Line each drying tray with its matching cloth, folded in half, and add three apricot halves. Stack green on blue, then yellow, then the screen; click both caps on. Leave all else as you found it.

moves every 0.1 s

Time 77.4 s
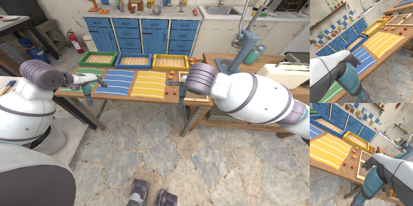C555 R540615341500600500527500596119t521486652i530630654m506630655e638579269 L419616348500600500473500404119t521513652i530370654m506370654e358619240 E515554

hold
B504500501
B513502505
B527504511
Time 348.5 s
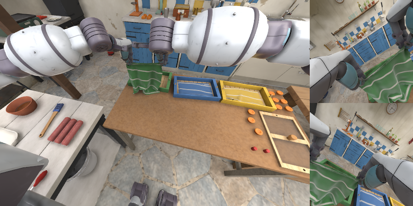C555 R512588379505598521525479595000t520555652i533563655m506560654e612532302 L465591391506598521475521406000t518454652i528441654m506440654e352558302 E515554

R504513515498500500500e498504501 L504514513499500501500e506503508
R504513515e499505501 L503513513498500500500
R505514515499500501500e501508500 L503513513498500500500
R505514514498500501500 L503513514498500500500
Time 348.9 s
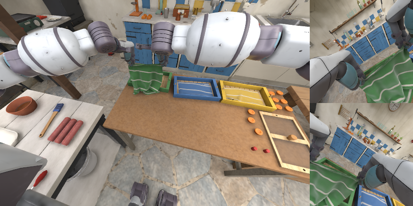C555 R514593385505598519525481595000t520555652i533563655m506560654e612534303 L467597396505598518475519405000t518454652i528441654m506440654e355560306 E515554

R505513515 L503513514499500501500
R504512515499500501500 L503512514499500501500
R504511516499500501500 L504511515499500501500
R505509517498500500500 L504509516498500500500
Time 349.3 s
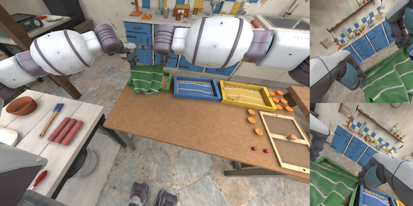C555 R515598391504599516525483595000t520555652i533563655m506560654e611538304 L468602402504599516475517405000t518454652i528441654m506440654e359563309 E515554

R505508518e495502503 L504507517498500500500
R506507519499500500500e496501502 L504506518
R505507519499500501500e496502502 L504506518499500501500
R505507518499500501500 L504506518499500501500
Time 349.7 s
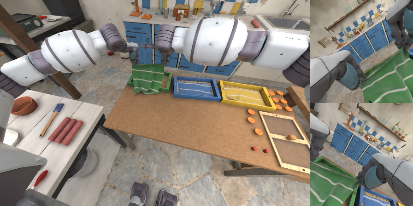C555 R517602398504599514525486596000t520555652i533563655m506560654e609539305 L470604409504599514475514404000t518454652i528441654m506440654e364565313 E515554

R505507518499500501500 L504507517498500501500
R506506519499500501500 L505507517
R506506519498500500500 L504507518499500500500
R505507518 L504507518499500500500
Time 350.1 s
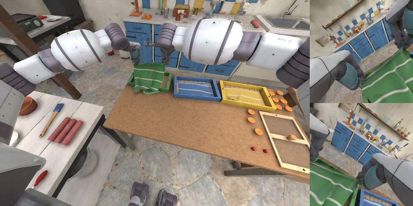C555 R519604406503599511525489596000t520555652i533563655m506560654e606541306 L472607416504599511475512404000t518454652i528441654m506440654e368567317 E515554

R505507518499500500500e493502504 L503506518499500501500
R505507519499500501500e493502504 L504506518499500501500
R506507519499500501500e493502504 L505506517499500501500
R505507518499500501500 L505506518499500500500
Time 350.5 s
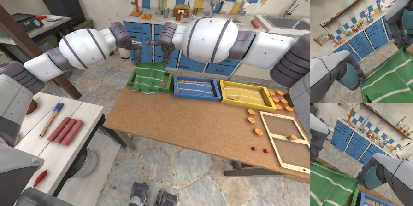C555 R521607413502600509525491596000t520555652i533563655m506560654e603542308 L474609423503600509475510404000t518453652i528441654m506440654e374568321 E515554

R505506517499500500500 L504505517498500500500
R505505517499500500500 L503504517e512499509
R505503516499500500500 L503503515499500501500e511499508
R505503515499500501500 L503504514499500501500e511499508
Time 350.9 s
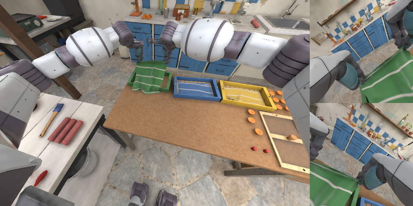C555 R523609419502600507525493597000t520555652i533564655m506560654e600543309 L475611429502600507475507404000t518453652i528441654m506440654e379569325 E515554

R504503515499500501500 L504503514
R504503515499500500500 L503502515499500500500
R504502515498500500500 L503502515498500501500
R504502514 L503502514
